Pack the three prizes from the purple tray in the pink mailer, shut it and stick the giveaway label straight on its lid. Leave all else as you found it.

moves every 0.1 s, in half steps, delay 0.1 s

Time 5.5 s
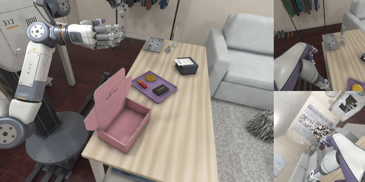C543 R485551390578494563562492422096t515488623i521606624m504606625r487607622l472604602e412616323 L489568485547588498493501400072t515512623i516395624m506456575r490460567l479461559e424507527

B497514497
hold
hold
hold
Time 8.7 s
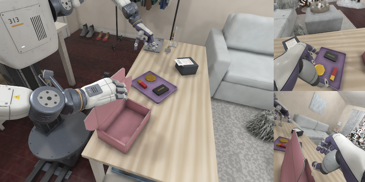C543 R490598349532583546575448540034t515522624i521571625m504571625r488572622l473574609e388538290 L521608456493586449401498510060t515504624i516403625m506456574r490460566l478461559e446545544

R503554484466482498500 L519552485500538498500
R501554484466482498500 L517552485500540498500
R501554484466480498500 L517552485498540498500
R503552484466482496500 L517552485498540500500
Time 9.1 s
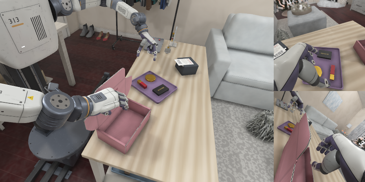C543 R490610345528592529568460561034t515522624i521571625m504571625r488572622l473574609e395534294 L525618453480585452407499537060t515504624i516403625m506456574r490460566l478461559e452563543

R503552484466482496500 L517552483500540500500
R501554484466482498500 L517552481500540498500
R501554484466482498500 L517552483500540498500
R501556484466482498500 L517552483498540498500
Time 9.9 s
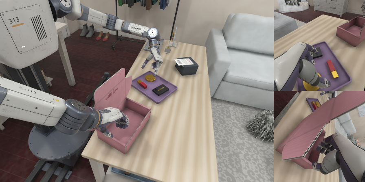C543 R491632337530595490547495588034t515522624i521571625m504571625r488572622l473574609e408533302 L530637447459584466436500577060t515504624i516403625m506456574r490460566l478461559e464596523

R500512498492496498500
hold
hold
hold
R498516496500502502500
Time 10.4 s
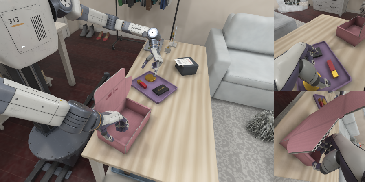C543 R491635336531594485544500590034t515522624i521571625m504571625r488572622l473574609e410534303 L530637448459585466436500577060t515504624i516403625m506456574r490460566l478461559e464596523

R498534494
R498546494
R500544496t500505500i500495500m500495500r500495500l500495500
R498538498
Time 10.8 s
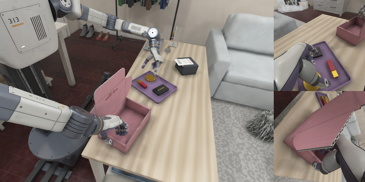C543 R491642335530594485544500590034t515522624i521571625m504571625r488572622l473574609e411538302 L530637448459585466436500577060t515504624i516403625m506456574r490460566l478461559e464596523

R500530500t500502500i500498500m500499500 L500500500
R500518500t500505499i500497499m500499499
Rt500499500i500499500m500499500
Rt500504499i500497499m500497499
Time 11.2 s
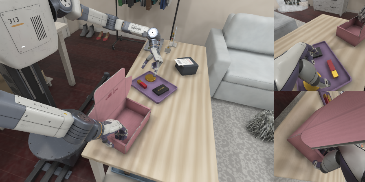C543 R491647335530594485544500590025t515527624i521566625m504567625r488567622l473569609e412544301 L530637448459585466436500577060t515504624i516403625m506456574r490460566l478461559e464596523

Rt500502500i500497500m500496500r500495500l500495500
Rt500503500i500496500m500495500
Rt500502501r500494500l500495500
Rt500503500i500496500m500496500r500494500l500495500
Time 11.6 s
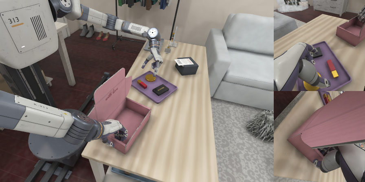C543 R490647335530594485544500590018t515530624i521563625m504563625r488563622l472565609e412544301 L530637448459585466436500577060t515504624i516403625m506456574r490460566l478461559e464596523

Rt500503500i500496500m500495500r500494500l500495500
Rt500504500i500496500r500494500l500495500
Ri500496500m500495500r500494500l500494500
Rt500504500i500496500m500495500r500494500l500494500
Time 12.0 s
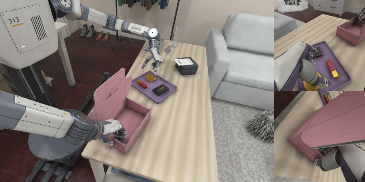C543 R490647335530594485544500590010t515533624i521558625m504557625r488556622l472559609e412544301 L530637448459585466436500577060t515504624i516403625m506456574r490460566l478461559e464596523

Rt499500500i500496500m500495500r500499499l500495500
Ri500495500m500499500
Rt500505498i500499499m500499499r500498499l500498500
R500500500t501513496i500497498m500498498r500499500
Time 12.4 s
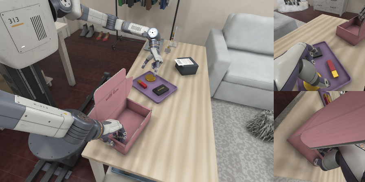C543 R490647335530594485544500590008t515532625i521555626m504554626r487554621l472553609e412544301 L530637448459585466436500577060t515504624i516403625m506456574r490460566l478461559e464596523

Rt502519494i499494497m500496498
Rt502519494i499492497r501497499
Rt501517495i499491497m500495498
Rt501516495
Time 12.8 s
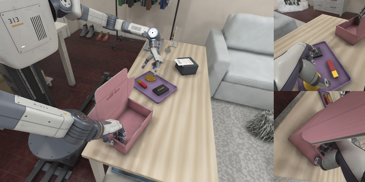C543 R490647335530594485544500590005t516536624i521556625m504555625r488553622l472552609e412544301 L530637448459585466436500577060t515504624i516403625m506456574r490460566l478461559e464596523

R500500500500502500500
hold
hold
R486500507500516500500
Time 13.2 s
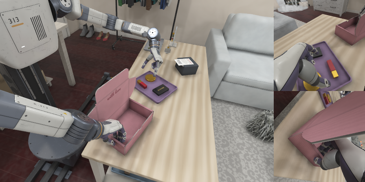C543 R490647335530594485545500589005t516536624i520556625m503555625r488553622l472552609e412544301 L530637448459585466436500577060t515504624i516403625m506456574r490460566l478461559e464596523

R475500516500530500500
R475498518502530498500
R483500513500522500500
R486500507500516500500e492498494
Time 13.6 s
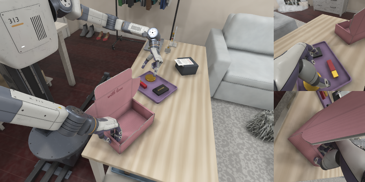C543 R486647337528594480559499581005t515536624i520556625m503555625r488553622l472552609e411541301 L530637448459585466436500577060t515504624i516403625m506456574r490460566l478461559e464596523

R487500509498514500500e489506491
R487500509500516500500e487512487
R483500515500524500500e487514487
R477500521500534500500e479532477
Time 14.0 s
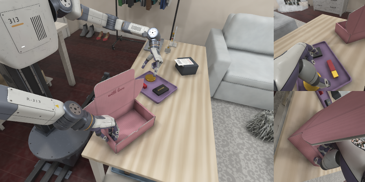C543 R484647339525594477568500573005t515536624i520556625m503555625r488553622l472552609e410541300 L530637448459585466436500577060t515504624i516403625m506456574r490460566l478461559e464596523

R474500530500540500500e474554471
R476500532500540500500e476568473
R478500531500540500500e487572485
R480500531500540500500
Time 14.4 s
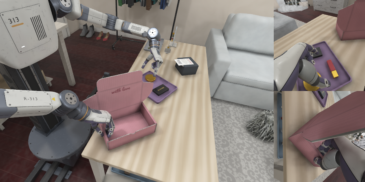C543 R478647345517594471585500552005t516536624i520556625m503554625r488553622l472552609e406551295 L530637448459585466436500576060t515504624i516403625m506456574r490460566l478461559e464596523

R482500533500540500500
R484500537500540500500
R488500539498540500500
R490500539498538500500
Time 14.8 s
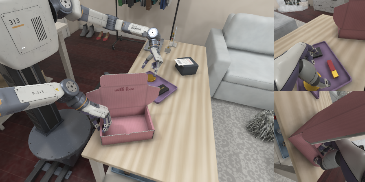C543 R474647352508594468597501526005t516536624i520556625m503554625r488553622l472552609e408560296 L530637448459585466436500576060t515504624i516403625m506456574r490460566l478461559e464597523

R494500528500530500500
R497500514500516500500t500513495i500492497m501496498
Rt500506498i500497499m500498499r500499499
R500500500t500499500i500501500m500501500r500501500l500501500
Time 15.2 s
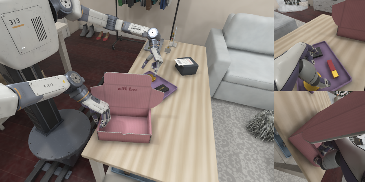C543 R473647356502594466600501509005t516535624i521556625m504554625r488553622l472552609e415565302 L530637448459585466436500577060t515504624i516403625m506456574r490460566l478461559e464597523

Rt500498500i500503500m500503500r500503500l500503500
Rt500496500i500505500m500505500r500504500l500505500
R500500500500502500500t500488500i500512500m500512500r500513500l500518500
Rt500490500m500512500l500516500
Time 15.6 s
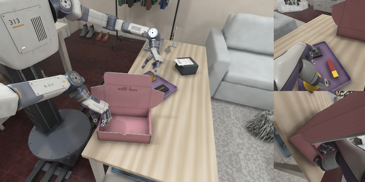C543 R473647357502594466600501509012t515532624i521560625m504558625r488556622l472556609e415565302 L530637448459585466436500577060t515504624i516403625m506456574r490460566l478461559e464597523

Rt500494500
Rr500506500l501505499
hold
Rl500501500
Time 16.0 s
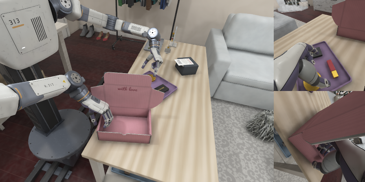C543 R473647356502594466600501508031t516524624i521569626m504569625r488568622l472571609e415565302 L530637448459585466436500577060t515504624i516403625m506456574r490460566l478461559e464597523

R500490500e502486502
R500476500
R500464500
R500460500
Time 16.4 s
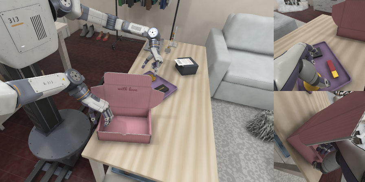C543 R473644356502594466600501508031t516524624i521569626m504569625r488570622l472572609e416562302 L530637448459585466436500577060t515504624i516403625m506456574r490460566l478461559e464596523

R502454500
R500456500
R500470500
R500486500
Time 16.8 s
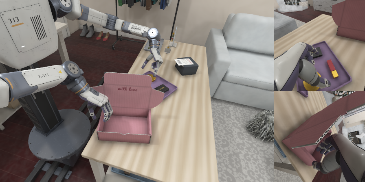C543 R473635356502594466600501508031t516524624i521569626m504569625r488570622l472572609e414557301 L530637448459585466436500577060t515504624i516403625m506456574r490460566l478461559e464596523

hold
hold
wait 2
R506500496502484502500t499499500i500502500m500502500r500502500l500502500e487486491
R511500489504468506500
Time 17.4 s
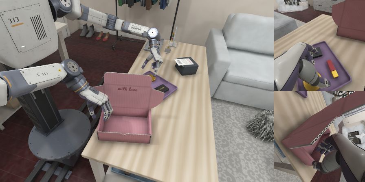C543 R473634356502594466600501508031t516524624i521569626m504569625r488570622l472572609e414556301 L530637448459585466436500577060t515504624i516403625m506456574r490460566l478461559e464596523

R513500483506462508500
R511500485506462508500t500499500
R513498485508462506500
R513498487508462506500
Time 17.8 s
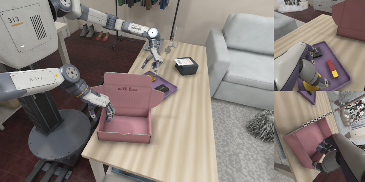C543 R475635354505595470595505532033t515523624i521571626m504571625r488572622l472574609e408553297 L530637448459585466436500577060t515504624i516403625m506456574r490460566l478461559e464596523

R513500487506462508500e486468495
R513500485506462508500
R515500487506462508500e498470504
R515500485506462508500e496488500
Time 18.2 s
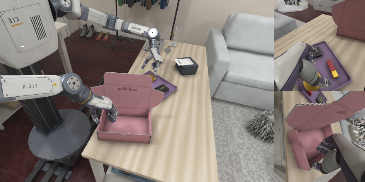C543 R478634352508597477582507556034t515522624i521571626m504571625r488572622l472574609e405547295 L530637448459585466436500576060t515504624i516403625m506456574r490460566l478461559e464596523

R515500485506462508500e494516494
R515498485506462506500e493536490
R513500485506462508500
R513500487506462508500
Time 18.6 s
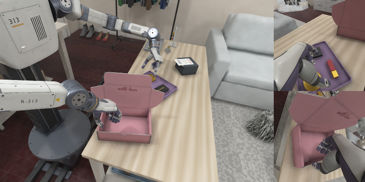C543 R481634349508598483564508576034t515522624i521571626m504571625r488572622l472574609e404549295 L530637448459585466436500576060t515504624i516403625m506456574r490460566l478461559e464596523

R513500487508460508500
R513500487508460508500
R513502487506462508500
R513500487506462506500
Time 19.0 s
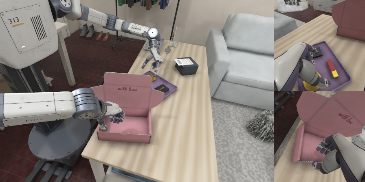C543 R484634346506599491541506591034t515522624i521571626m504571625r488572622l472574609e404559294 L530637448459585466436500576060t515504624i516403625m506456574r490460566l478461559e464596523

R515500489506460506500e533526522
R515500487506460508500e538516528
R515502487504462508500
R515500487504466506500
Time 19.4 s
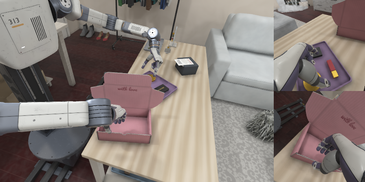C543 R487634344503600497514503599034t515522624i521571626m504571625r488572622l472574609e411564298 L530637448459585466436500577060t515504624i516403625m506456574r490460566l478461559e464597523

R510502491504476504500
hold
R500500500
hold
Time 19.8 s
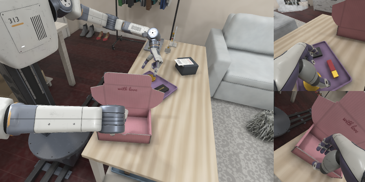C543 R489634342500600500497500600034t515522624i521571626m504571625r488572622l472574609e416567303 L530637448459585466436500577060t515504624i516403625m506456574r490460566l478461559e464596523

hold
R498518500498502500500
R496536500498504502500
R494546500
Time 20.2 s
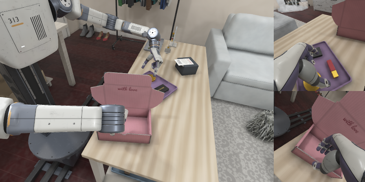C543 R489635342501600500498500600034t515522624i521571626m504571625r488572622l472574609e416567303 L530637448459585466436500577060t515504624i516403625m506456574r490460566l478461559e464596523

R498544500t500505500i500495500m500495500r500495500l500495500
R498538500t500505499i500497499m500499499
R500530500t500504500i500496500m500496500
R500518500t500505499i500497499m500499500
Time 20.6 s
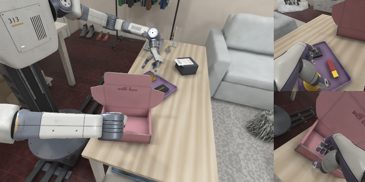C543 R488644343499600499499501600028t515526624i521568625m504568625r488568622l472570609e416572304 L530637448459585466436500577060t515504624i516403625m506456574r490460566l478461559e464596523

Rt500501500i500499500m500498500
R500500500t500505499i500497500
Rt500502500i500497500m500495500r500495500l500495500
Ri500496500
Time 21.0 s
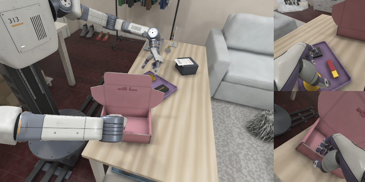C543 R488647343500600499499501600022t515529624i521566625m504567625r488567622l472569609e417574304 L530637448459585466436500577060t515504624i516403625m506456574r490460566l478461559e464596523

Rt500501501i500496500m500496500r500494500l501494500
Rt500502501i500496500m500495500r500494500l501494500
Rt500503500i500496500m500495500r500495500l500495500
Rt500504500i500496500m500495500r500494500l500495500
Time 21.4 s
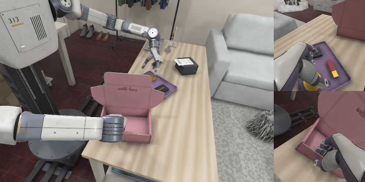C543 R488647342500600499499501600015t515531624i521561625m504562625r488560622l473562609e417574304 L530637448459585466436500577060t515504624i516403625m506456574r490460566l478461559e464596523

Rt500505500i500496500m500495500r500494500l500495500
Ri500496500m500495500r500494500l500495500
Rt500505500i500495500m500495500l500495500
Rt500505500i500495500m500495500
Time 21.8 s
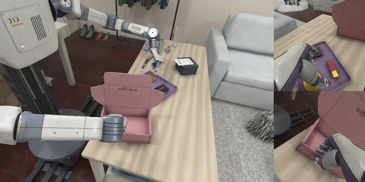C543 R488647342500600499499501600004t515536624i521556625m504555625r488553622l472556609e417574304 L530637448459585466436500577060t515504624i516403625m506456574r490460566l478461559e464596523

Rt500502500m500499500
Rt500507498i500498499m501499499r500498499l500497500
Rt501513494i500495497m501497497r500497499l500498500
Rt502518492i500493496m501496497
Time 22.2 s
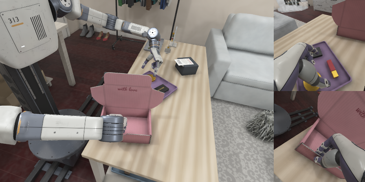C543 R488646343500600499499501600000t515538625i521553626m504553626r487552622l472552609e417574304 L530637448459585466436500577060t515504624i516403625m506456574r490460566l478461559e464596523

Rr501496498
Rt501516494i499492497m500495498l500499500
R496500504500508500500i499491497e494490492
R487500511500522500500r500498499
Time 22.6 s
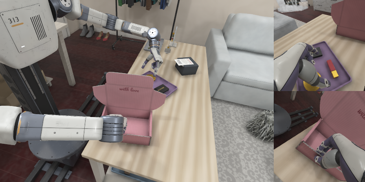C543 R488647342500600499499501600000t516540624i521554625m504552625r488551622l472551609e417574304 L530637448459585466436500577060t515504624i516403625m506456574r490460566l478461559e464596523

R481500517500534500500
R477500521500540498500
R479498523500540498500
R483500523500540500500e473476478
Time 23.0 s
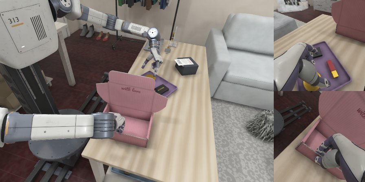C543 R485647346500600499519501598000t516539624i521553625m504552625r487551622l472550609e411571299 L530637448459585466436500577060t515504624i516403625m506456574r490460566l478461559e464596523

R485500525500540500500e483470485
R486500527500540500500
R486500529502540500500
R488500527502540500500
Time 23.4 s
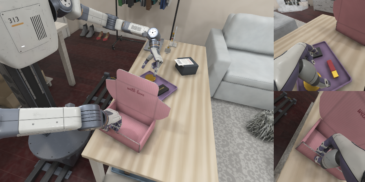C543 R481647351500600499546501589000t516539624i521553625m504552625r487551622l472550609e406566295 L530637448459585466436500577060t515504624i516403625m506456574r490460566l478461559e464596523

R492500527500540500500
R494500528498540500500e521440515
R496500530500538500500e525452519
R496500530500536500500e513488509 Le498504500
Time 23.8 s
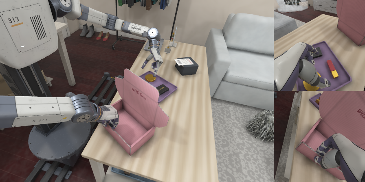C543 R479647356500600499569501573000t516539624i521553625m504552625r487551622l472550609e408556296 L530637448459585466436500577060t515504624i516403625m506456574r490460566l478461559e464596523

R498500528500536500500e502518500
R500502528500538500500
R504500528500540500500
R508500528500540500500
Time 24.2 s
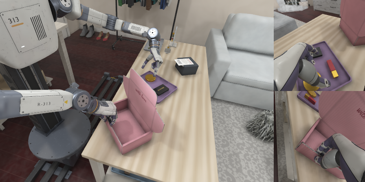C543 R479647362499600499585501553000t515539624i521553625m504552625r487551622l472550609e409558297 L530637448459585466436500576060t515504624i516403625m506456574r490460566l478461559e464597523

R510500529500540498500
R510500529500540498500
R512500529500542498500
R514500527500540500500e530528526
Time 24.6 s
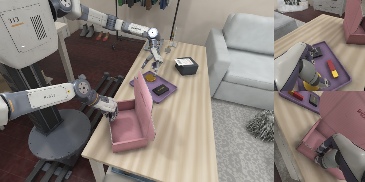C543 R480647368500600499596500528000t515539624i521553625m504552625r487551622l472550609e411568299 L530637448459585466436500576060t515504624i516403625m506456574r490460566l478461559e464597523

R514500527500540500500e536522534
R516500525500540500500e536520536
R518500525500540500500e536522538
R519502523500538500500e537522542
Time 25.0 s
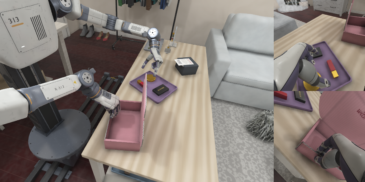C543 R483647374500600500600500499000t516539624i521553625m504552625r487551622l472550609e418573305 L530637448459585466436500577060t515504624i516403625m506456574r490460566l478461559e464597523

R517500521500534500500e532520540
R511500515500524500500e524508529
R506502506t501511497i499495498m500497499e513502515
R502500500498504500500t500502500i500499500m500499500r500499500e504502506
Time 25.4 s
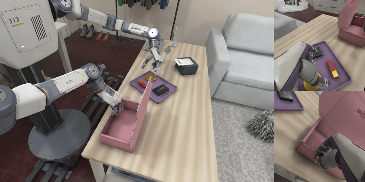C543 R486647378500600500597500476000t515539624i521553625m504552625r487551622l472550609e424577312 L530637448459585466436500577060t515504624i516403625m506456574r490460566l478461559e464597523

Rt500499500i500502500m500502500r500502500l500502500e500506502
Rt500497500i500504500m500504500r500504500l500504500
Rt500494499i500509500m500506499r500509500l500508500
Rt500484499i500515500m500515500r500517500l500520500
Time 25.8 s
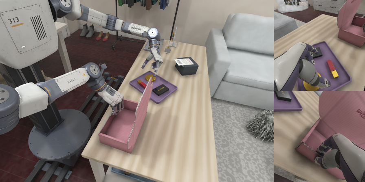C543 R487647378500600499597500474002t515537624i521555625m504554625r487553622l472551609e424577313 L530637448459585466436500577060t515504624i516403625m506456574r490460566l478461559e464597523

Rt500488500i500512500m500512500r500513500
Rm500510500r500509500
Rm500504500
hold
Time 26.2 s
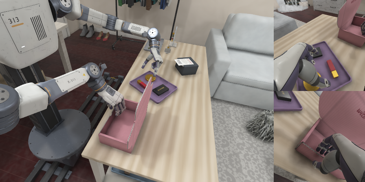C543 R487647378500600499597500474029t515524624i521569625m504568625r487568622l472571609e424577313 L530637448459585466436500577060t515504624i516403625m506456574r490460566l478461559e464597523

R500494500t500501500
R500476500
R500454500
R500430496e499456488
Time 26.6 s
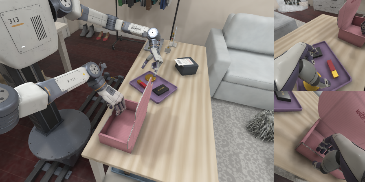C543 R487645378500600499597500474030t515524624i521569625m504569625r487570622l472571609e424576313 L530637448459585466436500576060t515504624i516403625m506456574r490460566l478461559e464597523

R501422482504500498500e486452475
R501436448518500495500e451466445
R499460418530502492500
R498474400535502490500
